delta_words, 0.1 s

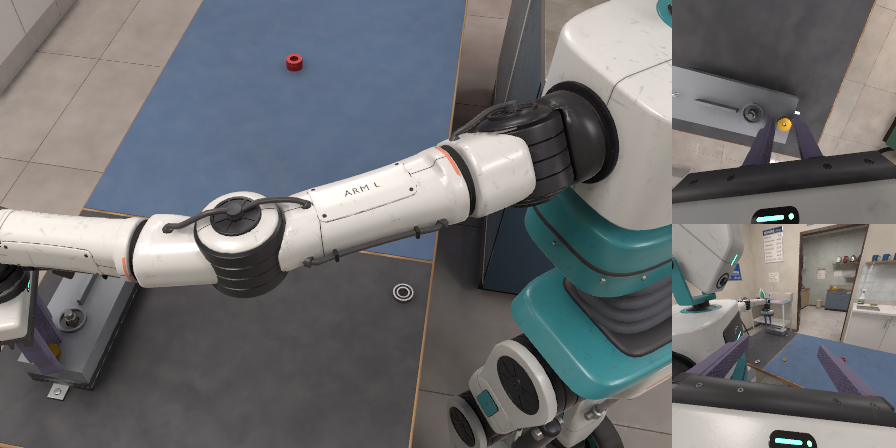R 482 455 915, -93 19 -31, -28 16 95, 128. L -391 807 443, 0 100 0, 21 0 -98, 34. Base. Camera 883, 0 77 64, 100 0 0

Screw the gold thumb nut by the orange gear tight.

L right 0 ccw 26 B500500500
